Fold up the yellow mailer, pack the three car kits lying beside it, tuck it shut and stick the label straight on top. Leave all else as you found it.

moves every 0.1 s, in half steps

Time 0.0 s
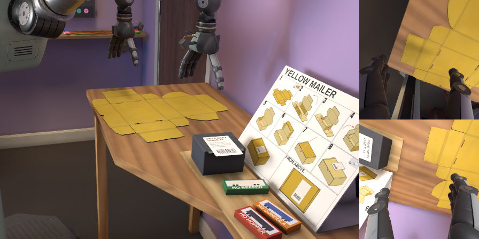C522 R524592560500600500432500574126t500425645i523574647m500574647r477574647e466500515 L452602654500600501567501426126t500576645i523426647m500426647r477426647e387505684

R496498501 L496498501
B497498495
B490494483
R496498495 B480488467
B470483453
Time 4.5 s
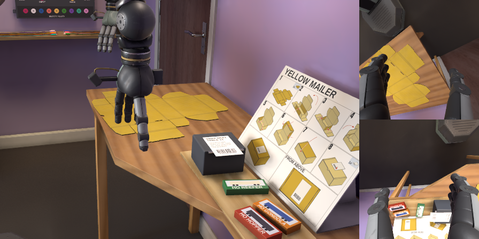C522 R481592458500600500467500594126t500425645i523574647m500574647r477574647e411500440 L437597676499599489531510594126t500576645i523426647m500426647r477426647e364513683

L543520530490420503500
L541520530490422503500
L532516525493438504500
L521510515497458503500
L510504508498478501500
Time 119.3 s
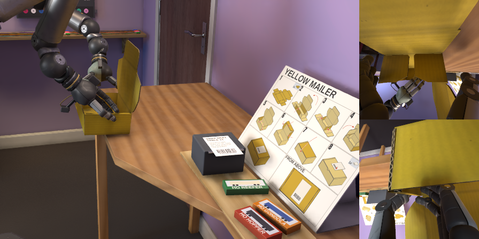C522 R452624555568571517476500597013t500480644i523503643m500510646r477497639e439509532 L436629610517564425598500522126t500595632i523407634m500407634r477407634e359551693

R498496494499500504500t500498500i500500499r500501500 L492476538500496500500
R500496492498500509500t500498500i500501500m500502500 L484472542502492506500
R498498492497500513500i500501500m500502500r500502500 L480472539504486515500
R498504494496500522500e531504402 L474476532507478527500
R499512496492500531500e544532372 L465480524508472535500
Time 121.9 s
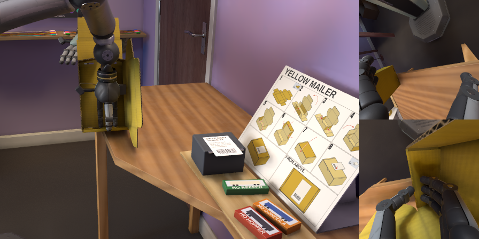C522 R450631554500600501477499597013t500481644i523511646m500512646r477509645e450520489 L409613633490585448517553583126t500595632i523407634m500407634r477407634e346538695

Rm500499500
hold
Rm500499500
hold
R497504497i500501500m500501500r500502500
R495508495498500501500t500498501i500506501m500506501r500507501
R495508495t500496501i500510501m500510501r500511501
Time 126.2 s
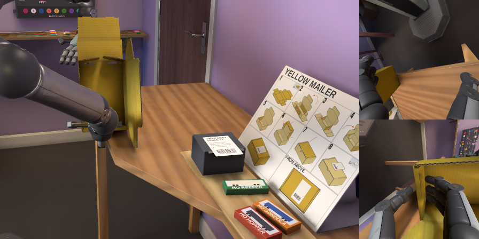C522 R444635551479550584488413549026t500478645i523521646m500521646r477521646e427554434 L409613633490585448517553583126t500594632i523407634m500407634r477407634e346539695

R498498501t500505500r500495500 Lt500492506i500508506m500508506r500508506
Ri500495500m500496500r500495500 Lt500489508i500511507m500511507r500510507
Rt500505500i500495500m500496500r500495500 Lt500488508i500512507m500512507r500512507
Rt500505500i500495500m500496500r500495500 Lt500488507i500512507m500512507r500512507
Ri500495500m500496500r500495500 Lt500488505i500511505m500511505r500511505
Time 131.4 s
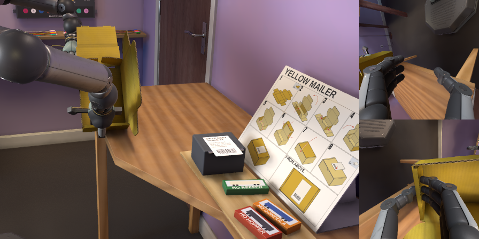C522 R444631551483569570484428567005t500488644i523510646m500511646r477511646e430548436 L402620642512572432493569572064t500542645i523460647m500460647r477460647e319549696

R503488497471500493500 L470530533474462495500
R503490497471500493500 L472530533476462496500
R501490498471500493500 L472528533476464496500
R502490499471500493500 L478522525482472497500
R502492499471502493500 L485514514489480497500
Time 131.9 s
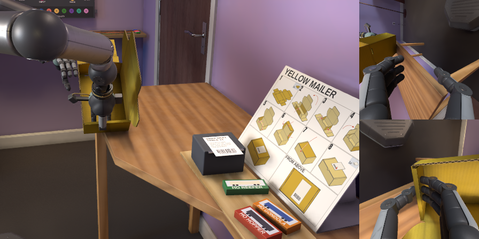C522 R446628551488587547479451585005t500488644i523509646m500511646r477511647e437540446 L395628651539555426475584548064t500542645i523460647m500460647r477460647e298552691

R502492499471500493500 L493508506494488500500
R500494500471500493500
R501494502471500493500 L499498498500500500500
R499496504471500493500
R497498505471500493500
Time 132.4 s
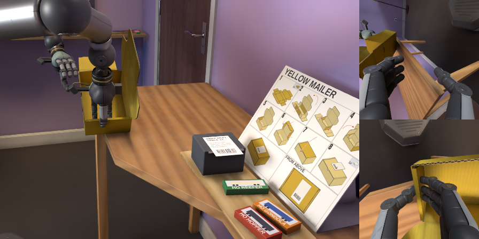C522 R446626551495597523476476594005t500488644i523509646m500510646r477511646e446531462 L395628652542553426473585546064t500542645i523460647m500460647r477460647e296552690

R497498505471502493500
R497500505471502493500
R495502505472500495500
R495504505472500495500
R496504507472500495500
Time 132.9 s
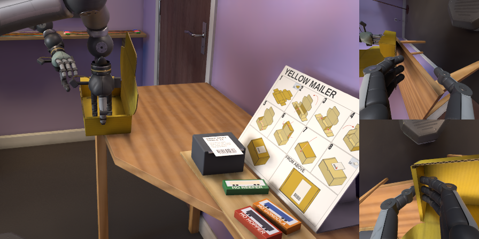C522 R446625553501600498476502597005t500488644i523509645m500510646r477511646e451523485 L395628652542553426473585546064t500542645i523460647m500460647r477460647e296552690

R496506507474498495500e503478593
R497508505479496498500e496476578
R504506501487492499500e493480552
R508506498494488500500 L499498496
R510506499498486501500e498492515
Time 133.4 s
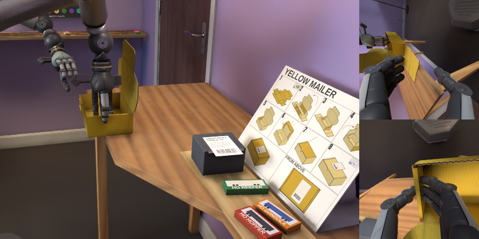C522 R447625554505599485471516594005t500488644i523509646m500510646r477511646e450517501 L395628651542553426473585546064t500542645i523460647m500460647r477460647e296552690

R512506499501486502500e498494507
R511504501501486502500e499498504
R509504502501484502500
R509504502501484502500
R508504500501488502500
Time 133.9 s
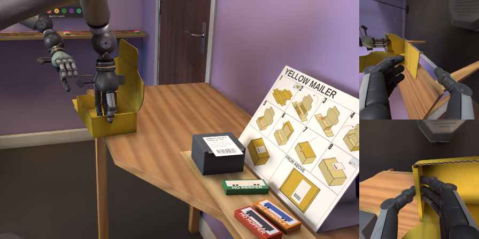C522 R451625555507599486458516589005t500488644i523510646m500510646r477510646e449516501 L395628651542553426473585546064t500542645i523460647m500460647r477460647e296552690

R504506499501492502500
R501508498
R499510498
hold
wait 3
L501498496
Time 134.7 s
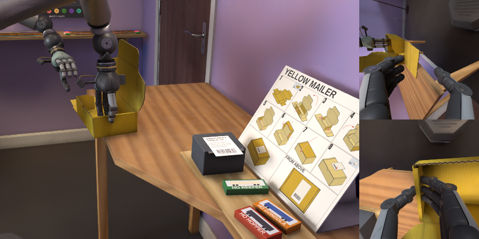C522 R452625555507599486456516588004t500488644i523510646m500510646r477510646e449516501 L395628651542553426473585546064t500542645i523460647m500460647r477460647e296552690

hold
L501498498
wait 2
Rt500517491i500488495m500491496r500491496
R499508498t500506498i500496499m500497499r500497499
R498506499t500499500i500501500m500501500r500501500
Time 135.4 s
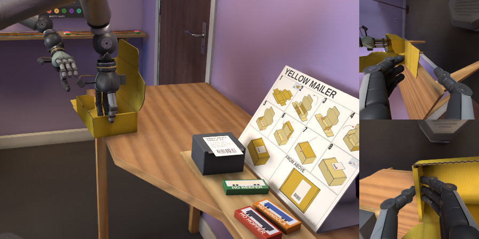C522 R452625555507599486456516588005t500487644i523510646m500510646r477510646e449516501 L395628651542553426473585546064t500542645i523460647m500460647r477460647e296552690

R498502499
R498500499i500501500m500501500r500501500
Rt500500499i500501500m500501500r500501500 L501504496499500498500
R499504498505500503500t500498500i500503500m500503500r500503500 L508536490492496494500
R502510499509500504500t500493500i500508500m500508500r500508500 L516570483485492490500
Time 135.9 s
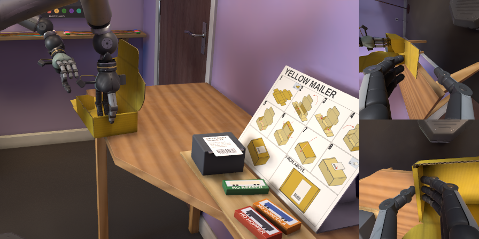C522 R452625555507599486456515588009t500485645i523512646m500512646r477512646e449516500 L396630651543552426474586545064t500542645i523460647m500460647r477460647e298552691

R504514501512502505500t500489500i500511500m500511500r500510500 L521588480480490487500
R504514501512502505500t500488500i500512500m500512500r500512500 L521590478479490485500
R504512501510500506500t500488500i500512500m500512500r500512500 L520588476479490485500e594548516
R502510501509500504500t500488500i500512500m500512500r500512500 L519580472482490486500
R501510502509502504500t500487500i500512500m500512500r500512500 L527564453485492490500
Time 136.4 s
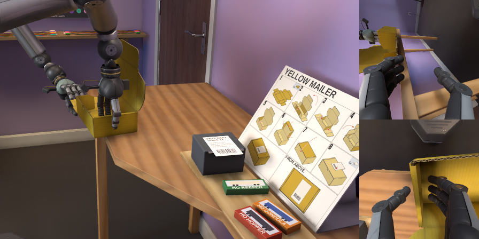C522 R453629556502600497456504590041t500470645i523529646m500529646r477529646e451520493 L403654645555530422482595525064t500542645i523460647m500460647r477460647e320562695

R501510502507500504500t500487500i500512500m500512500r500512500 L533534439492494494500
R502506501t500487500i500512500m500512500r500512500 L533510447
R501504504t500490500i500510500m500510500r500510500 L522502459
R500502506 L511498478
R500502506 L502500493500500500500
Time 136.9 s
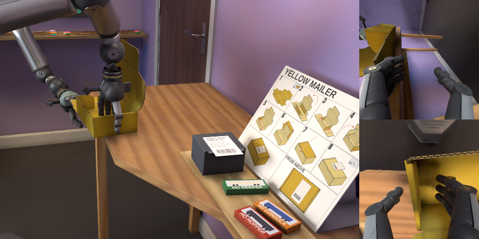C522 R454631558500600500456500590072t500455645i523544646m500544646r477544646e451522493 L410659634558526423484597521064t500542645i523460647m500460647r477460647e328569695

R500502506
R502504506
R502504506
R501502504
R501502504
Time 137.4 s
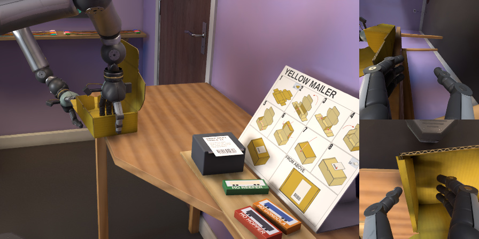C522 R454632560500600500456500590074t500454645i523545646m500545646r477545646e452523495 L410659634558526423484597521064t500542645i523460647m500460647r477460647e329570694

R502502506
R500504506
R499504504
R499510502
R498516501
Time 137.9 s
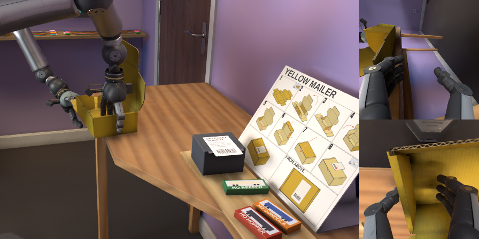C522 R455634562500600500456500590074t500454645i523545646m500545646r477545646e452525497 L410659634558526423484597521064t500542645i523460647m500460647r477460647e329570695

R498520499
R499520498
R500516500e502506508
R499516498i500501501
R499516498m500501501
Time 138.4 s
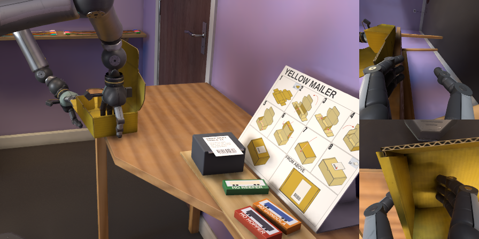C522 R454637562500600502456498590073t500454645i523544646m500544646r477544646e453526497 L409659634558526423484597521064t500542645i523460647m500460647r477460647e329570694

Rr500502501
hold
Ri500503501m500502501r500503501
Rm500503501 L499496498
R499516496495502497500r500504501 L499486498
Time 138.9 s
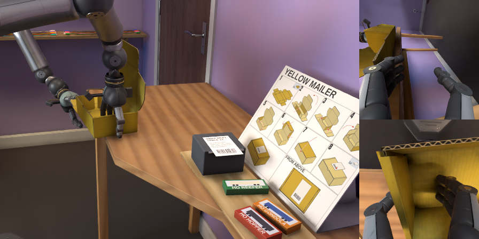C522 R454637562499600502456497590073t500454645i523544646m500544646r477544646e453526497 L409659634558526423484597521064t500542645i523460647m500460647r477460647e329570694

Ri500504501 L499474498500502500500
Rm500503502r500504502 L502456499
R499516498 L501442498500502500500
Ri500504501m500503501r500504501 L503436497500504500500
Rm500504501r500505501 L505436495500506500500
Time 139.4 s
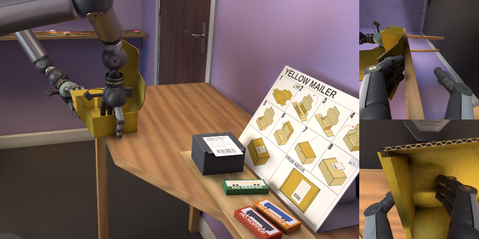C522 R454637562499600503456497590073t500454645i523546647m500544647r477544647e453526496 L410647633556526422485597521064t500542645i523460647m500460647r477460647e322562696

Ri500503501 L509440487498506499500
L511442478495508497500
L513444473493510496500i500498500
Rr500506500 L517446471493510496500
Rm500505500 L520452466493510496500
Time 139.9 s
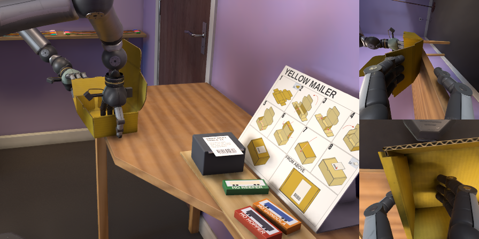C522 R454637562499600503456497590074t500454645i523546647m500545647r477544647e453526496 L413631628551521416489598518064t500542645i523461647m500460647r477460647e319559696

L521458463490510494500i500497500
L518468466493508496500
L512478476495506497500
Ri500502500 L505488488i500497500
Li500497500
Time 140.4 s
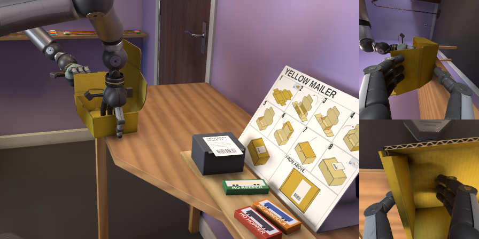C522 R454637562499600503456497590074t500454645i523546647m500545647r477546647e453526496 L417624621546514412493599513064t500542645i523460646m500460647r477460647e323559696

Li500497500
Rr500503500
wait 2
Ri500501501m500505501 L506496490498500501500
L509492481498502499500
L516488467498502499500
